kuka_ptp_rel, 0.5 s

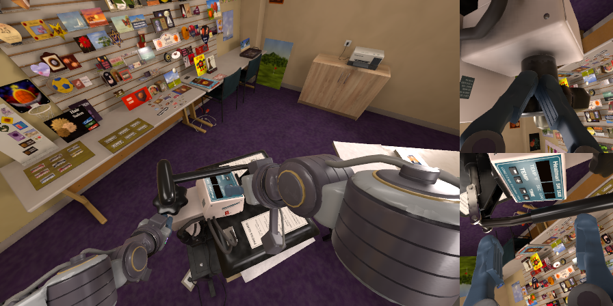R joints 155 31 76 110 74 -30 -4, 369 -115 1487, 51 16 -85, -1 98 18, 64. L joints 132 34 61 124 52 11 -44, 425 103 1317, 60 -23 -76, 60 76 24, 0. Torso joints 752. Base. Head -20 50. Camera 232 -26 1791, 60 -22 -77, -34 -94 0

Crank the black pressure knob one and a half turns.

R: PTP_REL {A1 0.23, A2 0.55, A3 -0.09, A4 0.45, A5 0.10, A6 -0.10, A7 -0.14}
L: PTP_REL {A1 -0.03, A2 0.49, A3 -0.16, A4 0.22, A5 -0.23, A6 0.11, A7 -0.23}
